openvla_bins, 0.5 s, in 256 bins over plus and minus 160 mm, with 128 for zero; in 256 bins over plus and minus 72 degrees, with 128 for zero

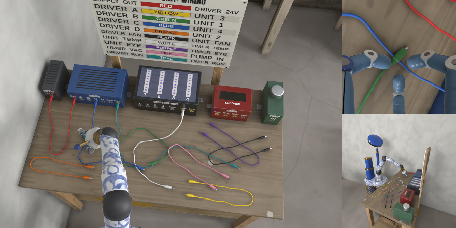R -369 110 1539, -51 10 86, 6 -99 15, 27, tips 0 -22 133, 19 11 133, -19 11 133. Base. Camera 1478, 0 -42 -91

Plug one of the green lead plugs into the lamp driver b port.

108 125 148 128 127 127 49 128 128 128 128 128 128 128 128 128 128 128 128
